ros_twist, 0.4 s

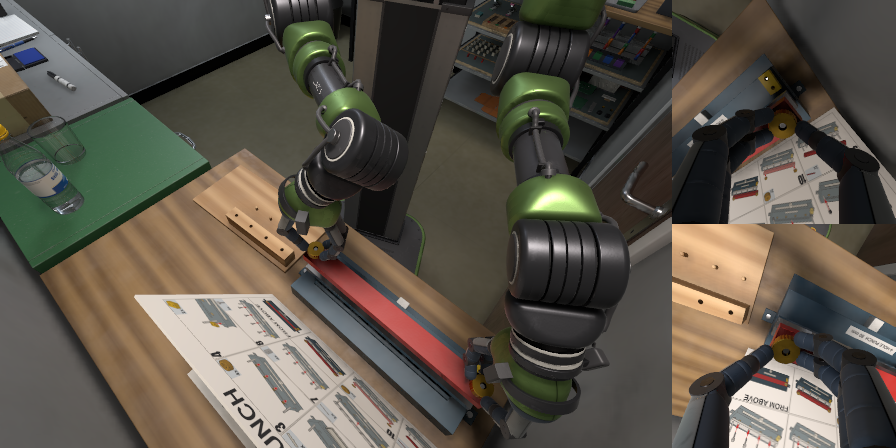R 469 -24 129, 0 2 -100, -12 99 2, 21, tips 0 -19 145, 12 18 147, -12 19 147. L 597 268 130, -3 -1 -100, 92 39 -3, 20, tips 0 20 145, 12 -18 147, -12 -17 146. Base. Camera 733 97 604, -55 -17 -82, -33 95 2

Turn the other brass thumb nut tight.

right_twist: {linear: {x: 0.001, y: 0.001, z: 0.000}, angular: {x: 0.00, y: 0.00, z: 0.16}}
right_gripper: {position: 0.019}
right_thumb: {thumb_x: 0.000, thumb_y: -0.021, thumb_z: 0.007}
right_index: {index_x: 0.000, index_y: 0.018, index_z: 0.005}
right_middle: {middle_x: 0.000, middle_y: 0.020, middle_z: 0.006}
left_twist: {linear: {x: 0.000, y: 0.000, z: 0.000}, angular: {x: 0.00, y: 0.00, z: 0.17}}
left_gripper: {position: 0.020}
left_thumb: {thumb_x: 0.000, thumb_y: 0.023, thumb_z: 0.006}
left_index: {index_x: 0.000, index_y: -0.021, index_z: 0.007}
left_middle: {middle_x: 0.000, middle_y: -0.018, middle_z: 0.005}
cmd_vel: {linear: {x: 0.000, y: 0.000}, angular: {z: 0.000}}
